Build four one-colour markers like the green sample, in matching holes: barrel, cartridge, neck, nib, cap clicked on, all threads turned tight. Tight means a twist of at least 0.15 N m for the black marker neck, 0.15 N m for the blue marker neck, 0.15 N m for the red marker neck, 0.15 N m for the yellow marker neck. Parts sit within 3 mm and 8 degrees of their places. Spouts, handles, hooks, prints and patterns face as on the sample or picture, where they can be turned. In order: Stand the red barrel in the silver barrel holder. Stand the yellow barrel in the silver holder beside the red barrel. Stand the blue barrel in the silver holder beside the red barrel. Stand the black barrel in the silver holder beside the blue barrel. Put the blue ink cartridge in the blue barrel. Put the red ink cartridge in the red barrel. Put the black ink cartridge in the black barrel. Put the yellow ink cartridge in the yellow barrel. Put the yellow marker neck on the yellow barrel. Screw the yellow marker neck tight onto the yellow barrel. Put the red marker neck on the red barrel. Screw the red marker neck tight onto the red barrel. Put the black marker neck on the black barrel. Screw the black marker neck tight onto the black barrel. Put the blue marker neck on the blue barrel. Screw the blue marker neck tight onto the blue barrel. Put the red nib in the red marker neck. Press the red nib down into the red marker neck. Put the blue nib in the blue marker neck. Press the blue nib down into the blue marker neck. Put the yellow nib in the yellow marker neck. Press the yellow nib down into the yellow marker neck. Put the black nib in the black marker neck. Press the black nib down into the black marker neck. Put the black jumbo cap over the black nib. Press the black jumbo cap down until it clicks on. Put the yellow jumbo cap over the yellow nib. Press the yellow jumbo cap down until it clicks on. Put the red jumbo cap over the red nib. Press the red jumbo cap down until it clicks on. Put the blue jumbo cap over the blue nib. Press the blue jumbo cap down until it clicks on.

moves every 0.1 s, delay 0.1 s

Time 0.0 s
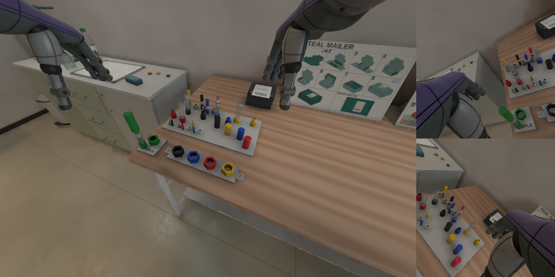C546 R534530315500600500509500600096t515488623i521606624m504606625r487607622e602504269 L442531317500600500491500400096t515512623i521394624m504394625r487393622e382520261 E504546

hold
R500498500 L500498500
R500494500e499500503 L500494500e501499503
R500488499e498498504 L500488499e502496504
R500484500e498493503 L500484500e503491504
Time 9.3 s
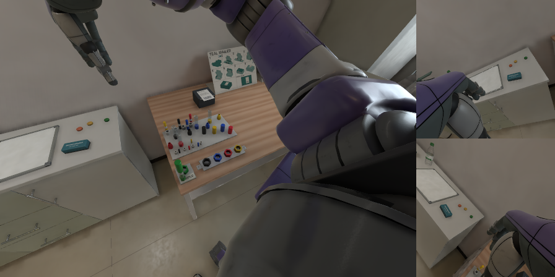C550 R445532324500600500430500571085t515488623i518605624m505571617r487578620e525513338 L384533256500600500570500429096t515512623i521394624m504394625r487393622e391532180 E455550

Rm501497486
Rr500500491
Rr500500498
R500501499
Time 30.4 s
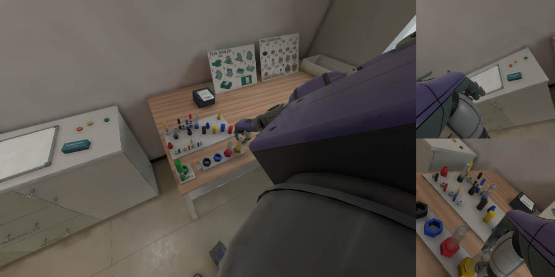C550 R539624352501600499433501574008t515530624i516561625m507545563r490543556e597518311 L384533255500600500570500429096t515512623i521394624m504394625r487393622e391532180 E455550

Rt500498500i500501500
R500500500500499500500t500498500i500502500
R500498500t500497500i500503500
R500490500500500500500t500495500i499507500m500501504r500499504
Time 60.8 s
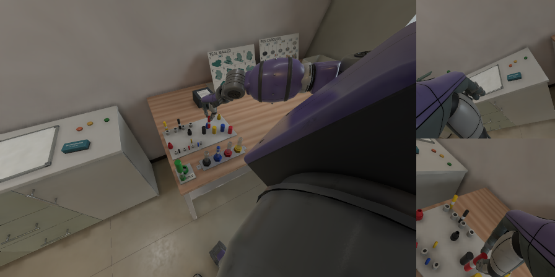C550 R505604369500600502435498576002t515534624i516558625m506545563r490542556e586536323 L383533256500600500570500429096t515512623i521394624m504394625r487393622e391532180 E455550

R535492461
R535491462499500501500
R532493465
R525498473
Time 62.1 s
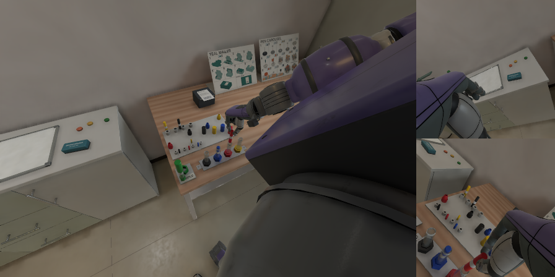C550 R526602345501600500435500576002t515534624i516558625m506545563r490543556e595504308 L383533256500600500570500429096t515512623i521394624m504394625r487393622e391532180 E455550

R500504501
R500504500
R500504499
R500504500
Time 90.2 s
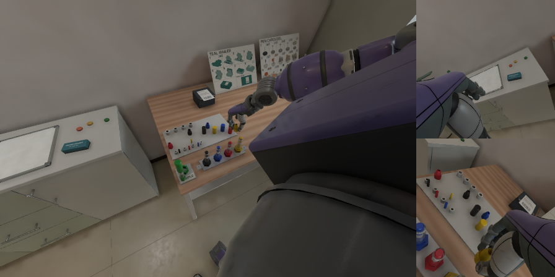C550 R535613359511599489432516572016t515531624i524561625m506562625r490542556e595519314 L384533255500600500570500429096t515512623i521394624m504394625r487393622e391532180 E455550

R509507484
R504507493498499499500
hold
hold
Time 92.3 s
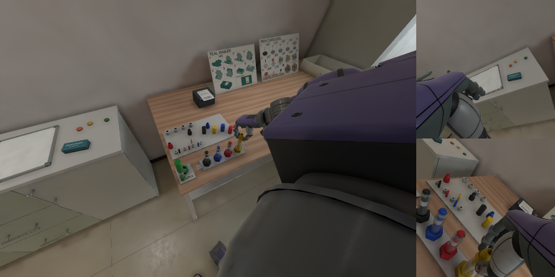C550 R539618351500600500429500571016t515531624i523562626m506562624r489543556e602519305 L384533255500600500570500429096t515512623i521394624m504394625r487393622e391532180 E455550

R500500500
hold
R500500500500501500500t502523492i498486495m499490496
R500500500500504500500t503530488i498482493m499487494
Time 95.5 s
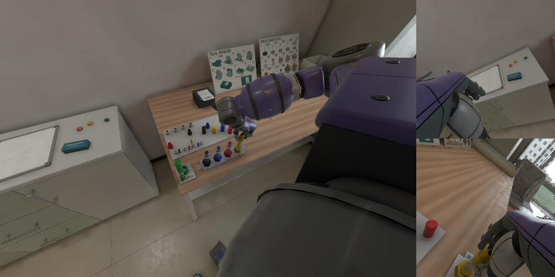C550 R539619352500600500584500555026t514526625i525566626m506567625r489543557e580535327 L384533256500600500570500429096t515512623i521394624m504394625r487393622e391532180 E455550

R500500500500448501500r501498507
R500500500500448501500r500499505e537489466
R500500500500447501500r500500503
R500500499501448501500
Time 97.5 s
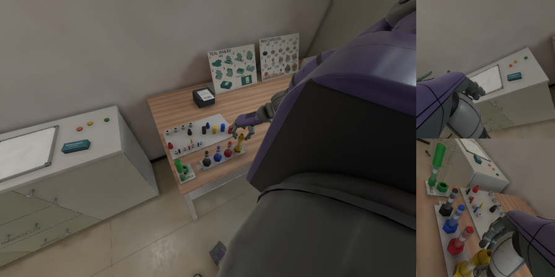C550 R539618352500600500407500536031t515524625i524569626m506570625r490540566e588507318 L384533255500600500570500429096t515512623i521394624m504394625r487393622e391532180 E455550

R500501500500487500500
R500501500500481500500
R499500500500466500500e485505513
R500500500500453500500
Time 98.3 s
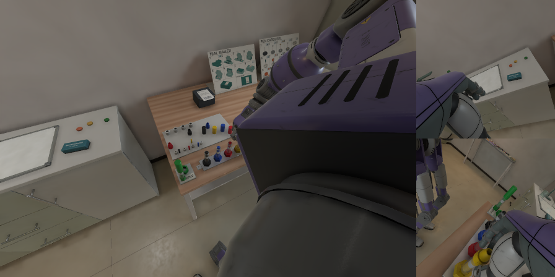C550 R539619352500600501424500435031t515524625i524569626m506570625r490540566e576513328 L384533255500600500570500429096t515512623i521394624m504394625r487393622e391532180 E455550

R499500500499448500500
R499501499499448500500
R499500499500448500500
R499500500500453500500
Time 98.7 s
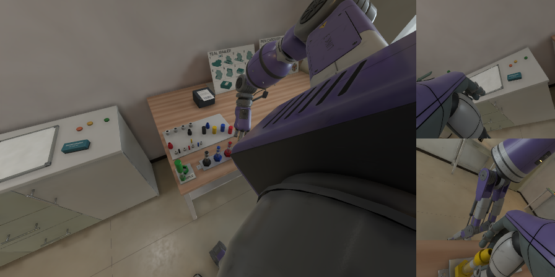C550 R539619351500600500483500401031t515524625i524569626m506570625r490540566e561515336 L384533255500600500570500429096t515512623i521394624m504394625r487393622e391532180 E455550

R499500500500465500500
R500500500500477500500
R500500500500490500500
hold
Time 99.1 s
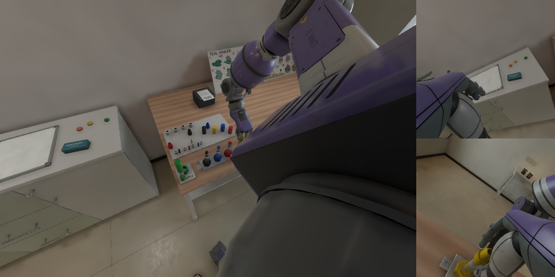C550 R539619352500600500540500408031t515524625i524569626m506570625r490540566e550513338 L384533256500600500570500429096t515512623i521394624m504394625r487393622e391532180 E455550

hold
R500499500500502500500t500502500i500496500m500498500
R500499500500503500500t500506500i500493500m500495500
R500500500500506500500i500493499
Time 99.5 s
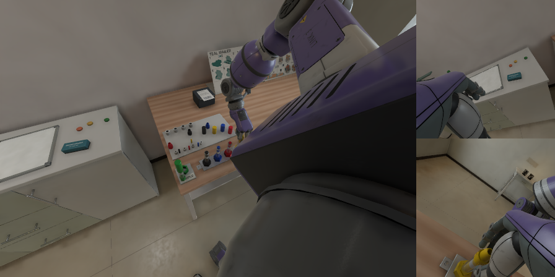C550 R539619352500600500539500408028t515525625i524567626m506569625r490540566e550513338 L384533256500600500570500429096t515512623i521394624m504394625r487393622e391532180 E455550

R500501500500511499500t500505500i500493499m500495500
R500500500501527500500t500502500m500495500
R500500500501544500500t500499500i499499500m500495500e526504495
R500501500500551500500m500495500
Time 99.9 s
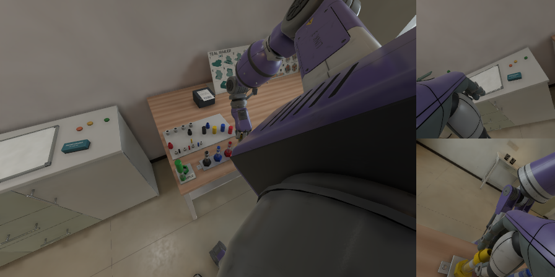C550 R539619351500600501509501400019t515528625i525562626m506563626r490540566e554514337 L384533255500600500570500429096t515512623i521394624m504394625r487393622e391532180 E455550

R500500500500552501500t501509498i499496499m500498499
R500500500500552501500t502522494i499490497m500494497r500500498
R500501500500553500500t504533488i498485495m500488494r500500497
R500500500500553500500t504533486i497483493m499485492e530489481
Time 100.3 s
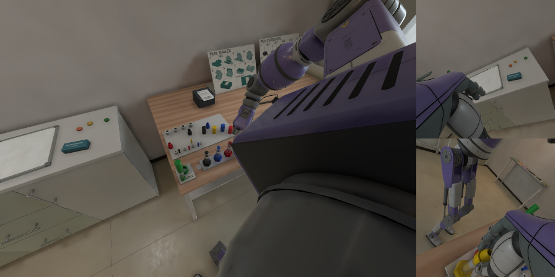C550 R539619352500600500435500424016t514530624i524561626m506562625r490540565e569515332 L384533255500600500570500429096t515512623i521394624m504394625r487393622e391532180 E455550

R500500499500552501500t505532486i496482493m499484492r500500497
R500500500500551501500r500500497
R500500500500550500500
R501500500500540500500r500501497
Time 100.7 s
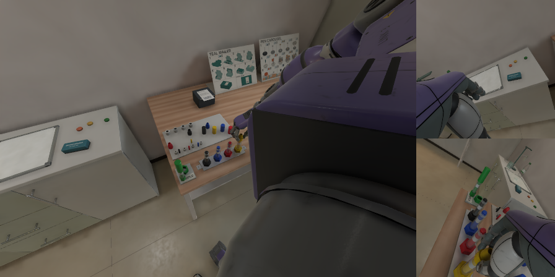C550 R539619352500600500400500493015t514532624i524561626m506561625r490540561e581510324 L383533256500600500570500429096t515512623i521394624m504394625r487393622e391532180 E455550

R501500500501529500500
R501500501501523500500
R500500501500523500500r500501498
R500500501500521500500
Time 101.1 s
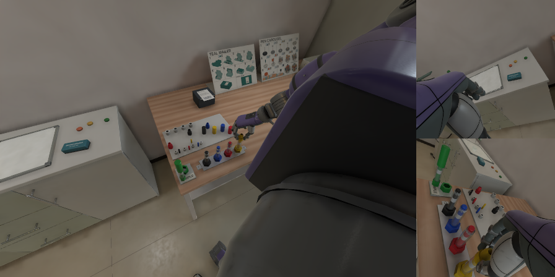C550 R539619352500600500408500538015t514532624i524561626m506561625r490541558e589508317 L384533256500600500570500429096t515512623i521394624m504394625r487393622e391532180 E455550

R500500500500519500500
R500500500500517500500r500501499
R499500500500516500500
R499500500500516500500e512514488
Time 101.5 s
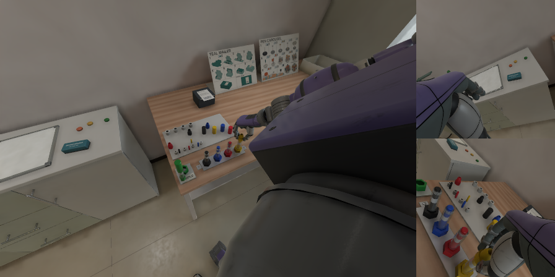C550 R539619351500600500422500563015t514532624i524561626m506561625r490543556e598515309 L383533256500600500570500429096t515512623i521394624m504394625r487393622e391532180 E455550

R500500501501517500500
R500500501501522499500e505511495
R499500500500536500500
R499500500500547500500
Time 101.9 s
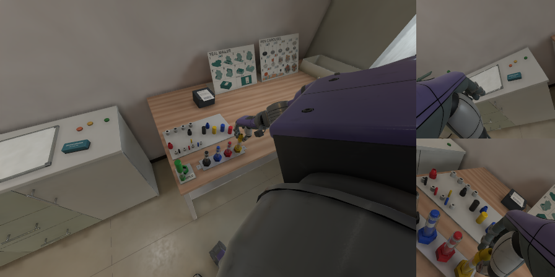C550 R539619352501600500447500585015t514532624i524561626m506561625r490543556e602521305 L383533256500600500570500429096t515512623i521394624m504394625r487393622e391532180 E455550

R500500501500553500500
R500500501500553500500
R500500500500553500500
R500500500500552499500
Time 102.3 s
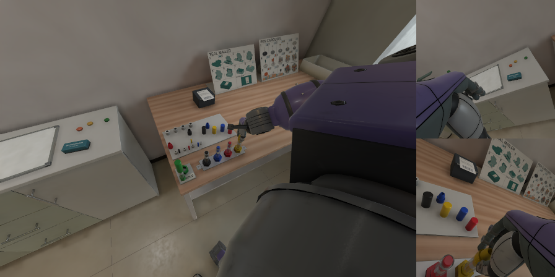C550 R539619352499600500523500597015t514532624i524561626m506561625r490543556e597529312 L383533256500600500570500429096t515512623i521394624m504394625r487393622e391532180 E455550

R500501500500553499500
R499501500499553499500
R499500500499553500500
R499500500499549500500
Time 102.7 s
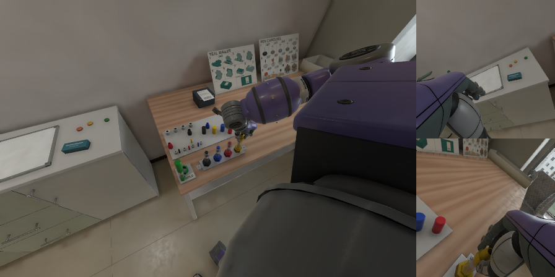C550 R539619352500600500585500552015t514532624i524561626m506561625r490543556e584536325 L383533256500600500570500429096t515512623i521394624m504394625r487393622e391532180 E455550

R499501500499537499500
R499501499499524500500
R500500499500511500500
R500500500e497497502
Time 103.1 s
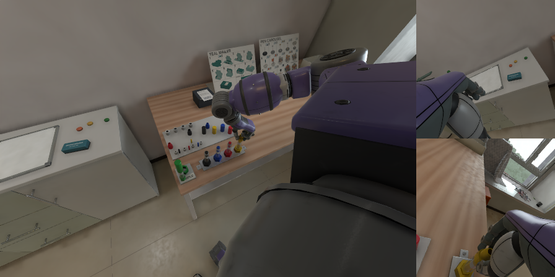C550 R539619352500600500600500507015t514532624i524561626m506561625r490543556e576538330 L383533256500600500570500429096t515512623i521394624m504394625r487393622e391532180 E455550

hold
Rt506531487
hold
hold
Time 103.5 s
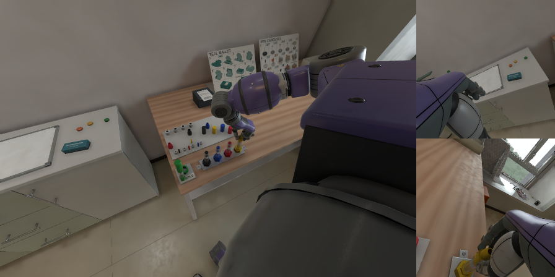C550 R539619352500600500600500506015t514531624i524561626m506561625r490543556e575538330 L383533256500600500570500429096t515512623i521394624m504394625r487393622e391532180 E455550

Rt503520493i498489496m500490495
R500500500500498500500t500503499i500498499m500498499
R500500500500494500500t500499500i500501500m500501500
R501500500500489500500t500499500i500502500m500502500
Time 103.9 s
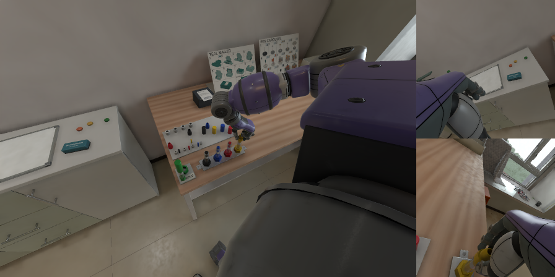C550 R539619352500600500600500509017t514530624i524562626m506562625r490543556e575538330 L383533256500600500570500429096t515512623i521394624m504394625r487393622e391532180 E455550

R501500500500473500500t500499500i500502500m500502500
R500500500500456500500t500498500i500502500m500502500
R500500500500450501500t500494500i499506500m500507500r500499503
R500500500500447501500m500508500r500498506
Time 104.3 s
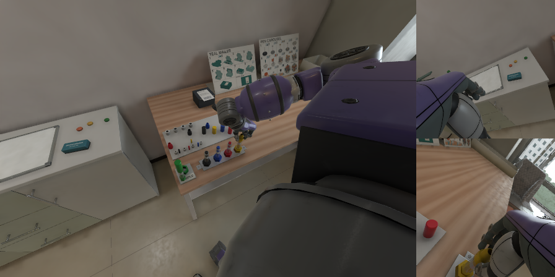C550 R539619352500600500584500554022t514528625i524565626m506565625r490543556e580537327 L383533256500600500570500429096t515512623i521394624m504394625r487393622e391532180 E455550

R500500500500447500500t501497500m500504500r500497507
R500500499500449500500i500501500r500498506
R500500500500448500500e533483466
R501500500500447501500t500501500m500499500r500500502
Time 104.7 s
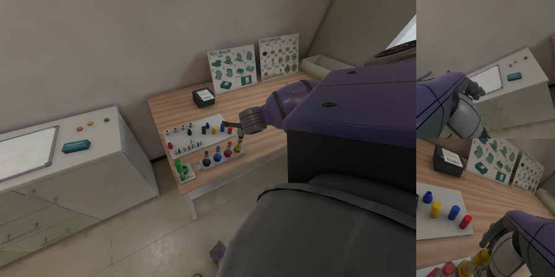C550 R539619352501600500520500598031t515524625i524570626m506570625r490540564e594531316 L383533256500600500570500429096t515512623i521394624m504394625r487393622e391532180 E455550

R501500500500447501500
R501499500500451501500r500500501
R500499501500462501500
R500500502500476501500
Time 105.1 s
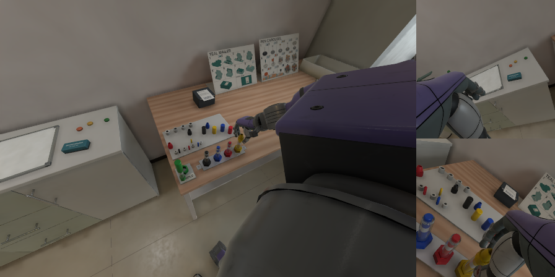C550 R539619351501600500447500585030t515524625i524570626m506569625r490540565e602523305 L384533256500600500570500429096t515512623i521394624m504394625r487393622e391532180 E455550

R500500501500481501500
R501500500500483500500
R501500501499483500500
R500500501499483500500
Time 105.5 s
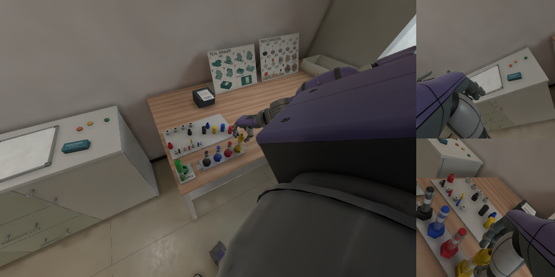C550 R539619351501600500424500565030t515524625i524570626m506569625r490540566e600517307 L384533256500600500570500429096t515512623i521394624m504394625r487393622e391532180 E455550

R499500501500483500500
R500500500500483501500
R500501499500483501500
R500501500500483500500e487495511
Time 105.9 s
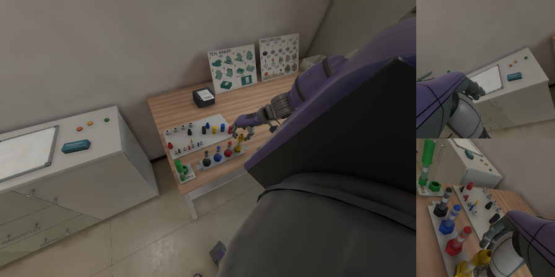C550 R539619352500600500410500543030t515524625i524570626m506569625r490540566e592510314 L384533256500600500570500429096t515512623i521394624m504394625r487393622e391532180 E455550

R501500500500482499500
R501500500500479500500
R499500500500467500500
R499501500500454500500e485512516
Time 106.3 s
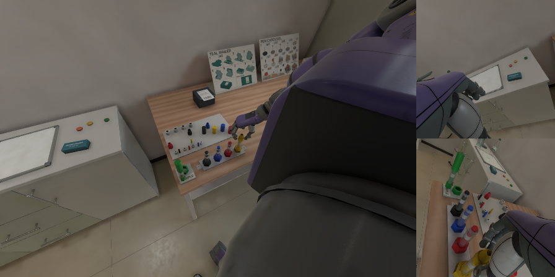C550 R539619352499600501401499512030t515524625i524570626m506569625r490540566e586508319 L384533255500600500570500429096t515512623i521394624m504394625r487393622e391532180 E455550

R500501499499449500500
R502501499499448499500
R502500500500450499500e484519515
R501499500500450500500e473510518 Le500499499
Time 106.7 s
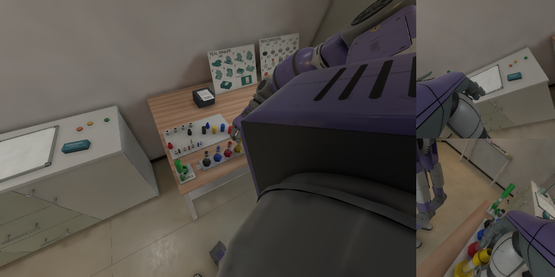C550 R539619351500600500420500440030t515524625i524570626m506569625r490540566e581516326 L384533255500600500570500429096t515512623i521394624m504394625r487393622e391532180 E455550

R499500500500448500500
R497499500500448500500
R499501499500448500500
R499500500500451500500
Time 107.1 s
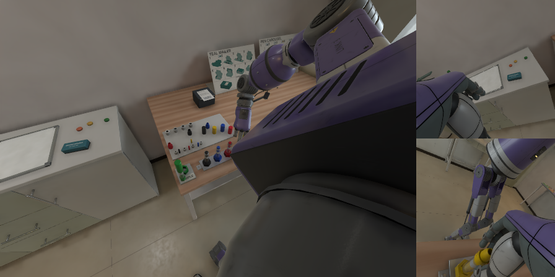C550 R539619352500600500487500401030t515524625i524570626m506569625r490540566e566518334 L384533256500600500570500429096t515512623i521394624m504394625r487393622e391532180 E455550

R500500499500461500500
R500500499500473500500
R500500500500487500500
hold
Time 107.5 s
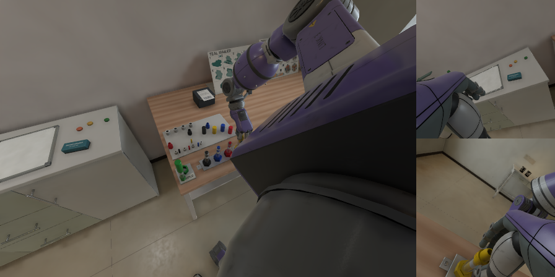C550 R539619352499600500539500408030t515524625i524570626m506569625r490540566e555515337 L384533256500600500570500429096t515512623i521394624m504394625r487393622e391532180 E455550

hold
R500500500500502499500t500503500i500496500m500497500
R500500500500503499500t500506500i500494500m500495500
R499500500500505500500i500494500m500495500
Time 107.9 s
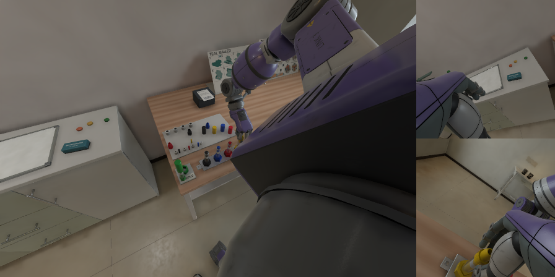C550 R539619352500600500539500408027t515526625i524568626m506568625r490540566e554515338 L384533256500600500570500429096t515512623i521394624m504394625r487393622e391532180 E455550

R500500500500511500500t500505500i500494500m500495500
R500500500500527500500t500502500m500495500
R500500500500544500500t500500499i500499500m500495500
R501500500501552500500t501508498i499495499m500497499
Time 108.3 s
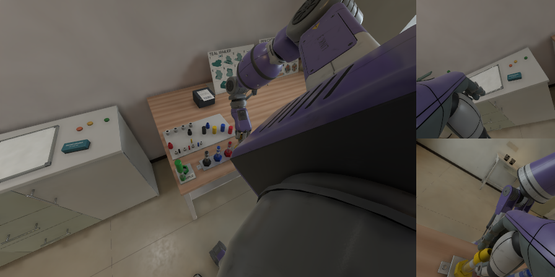C550 R539619351501600500509500400019t515529625i524563626m506563626r490540566e558516337 L384533255500600500570500429096t515512623i521394624m504394625r487393622e391532180 E455550

R501500500501552500500t502521493i498490496m500493496r500501498
R500500500500547501500t504532488i497484494m500488493r500500497
R500500500500544501500t505533486i497483493m499486493
R499500500500544501500r500500497
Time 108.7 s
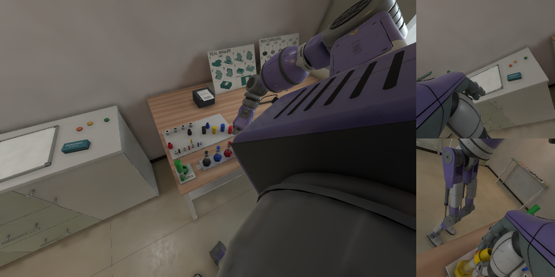C550 R539619352500600500437500422016t514531624i524561626m507562625r490540564e574519330 L384533255500600500570500429096t515512623i521394624m504394625r487393622e391532180 E455550

R498500499500543501500r500500497
R499500500500545500500t505531487
R501500501500549500500r500500497
R501500500500548500500
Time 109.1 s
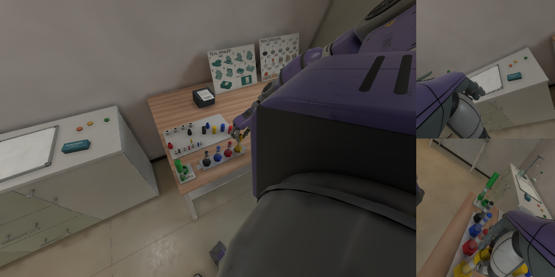C550 R538619352500600500402500481015t514532624i524562626m505562625r490540560e583514323 L384533255500600500570500429096t515512623i521394624m504394625r487393622e391532180 E455550

R502500500500538500500
R501500501500529500500r500501498
R500500501501526500500
R501500500501525500500
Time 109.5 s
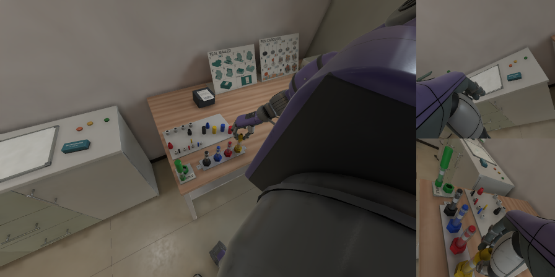C550 R539619352500600500407500536015t514532624i524562626m505562625r490541558e589509317 L384533255500600500570500429096t515512623i521394624m504394625r487393622e391532180 E455550

R501500500500523500500r500501499
R500500500500522500500
R499500500500522500500e515515486
R498500500500522500500i497482493r500501499
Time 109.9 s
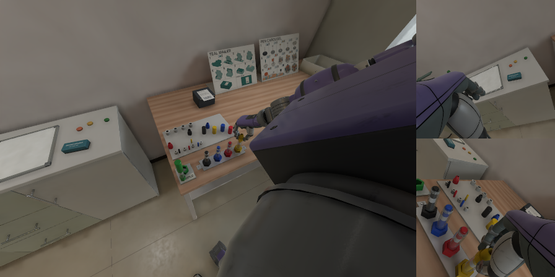C550 R539619351500600500422500563015t514532624i524562626m505562625r490542557e598515309 L384533256500600500570500429096t515512623i521394624m504394625r487393622e391532180 E455550

R499500501500530500500
R500500501500542500500
R500500501501549499500
R500500501501552499500
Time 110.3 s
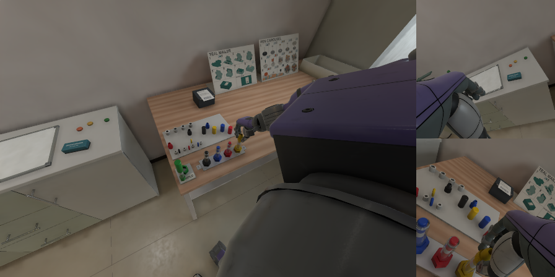C550 R539620352499600499460501592015t514532624i523562626m505562625r490543556e601522307 L383533256500600500570500429096t515512623i521394624m504394625r487393622e391532180 E455550

R500500501500553499500
R500500500500552499500
R500500500500552499500
R500500500500553499500
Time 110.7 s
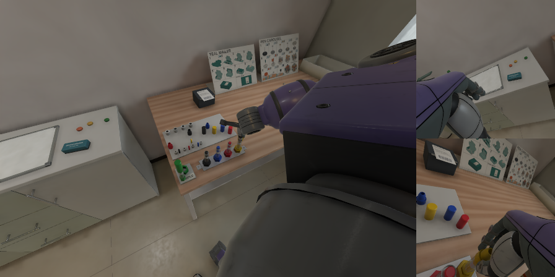C550 R539620352499600500546500589015t514532624i523562626m505562625r490543556e593531317 L383533256500600500570500429096t515512623i521394624m504394625r487393622e391532180 E455550

R500500500500553499500
R500501500500552500500
R499501500499545500500
R499500500499533500500
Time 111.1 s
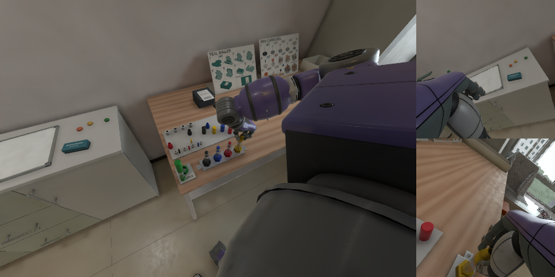C550 R539620352500600501595500530015t514532624i523562626m505562625r490543556e580538327 L383533256500600500570500429096t515512623i521394624m504394625r487393622e391532180 E455550

R500500500500519499500
R500500500500507500500
hold
hold
